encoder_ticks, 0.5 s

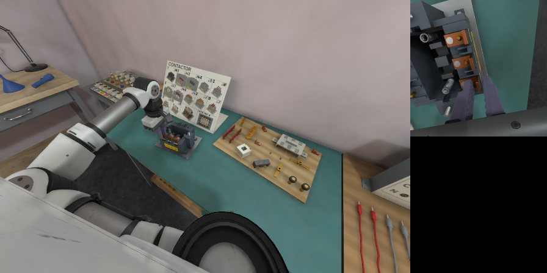R joints -98 96 82 103 83 96 90, 585 356 103, 0 0 -100, -100 10 0, 16. Torso joints 610. Base. Head 20 47. Camera 245 27 551, 64 23 -73, 34 -94 0
935,3140,2983,3222,2987,3141,3068,16,610,0,0,2048,2273,2583

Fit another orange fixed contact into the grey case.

955,3166,2962,3230,2956,3153,2963,16,610,0,0,2048,2272,2583
